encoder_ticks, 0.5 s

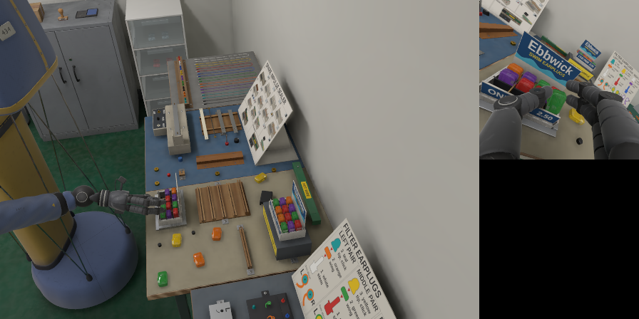R joints 29 57 -100 113 63 -25 100, 625 -275 87, 95 17 -28, 30 -80 52, 23, tips 0 -23 177, 15 21 178, -15 24 179. Torso joints 919. Base. Camera 1050 -1227 1188, -10 74 -67, 99 10 -3
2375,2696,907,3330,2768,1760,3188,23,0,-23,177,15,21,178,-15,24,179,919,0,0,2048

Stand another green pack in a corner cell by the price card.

2374,2690,899,3305,2775,1800,3254,8,0,-21,176,15,22,178,-15,19,177,919,0,0,2048
